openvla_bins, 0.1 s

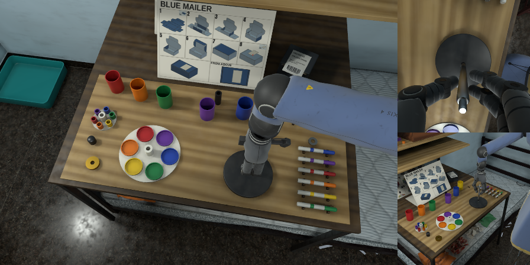R 158 87 935, 1 45 90, -11 89 -44, 17, tips 0 -21 177, 15 19 178, -15 18 178. Base. Camera 1797, -1 -44 -90

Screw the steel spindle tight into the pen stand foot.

128 129 128 127 112 96 28 128 128 128 128 128 128 128 128 128 128 128 128
